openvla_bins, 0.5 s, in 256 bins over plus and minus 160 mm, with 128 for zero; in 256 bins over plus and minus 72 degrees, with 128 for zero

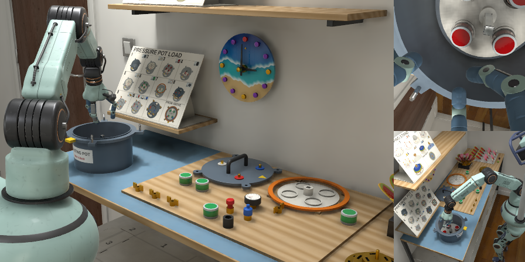R -375 -48 1850, 0 87 50, -91 21 -36, 44, tips 0 -54 147, 16 9 147, -15 8 147. Base. Camera 658, 0 -96 -29

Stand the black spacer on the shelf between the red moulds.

170 131 75 126 134 131 86 128 145 128 137 134 128 119 134 128 128 128 128
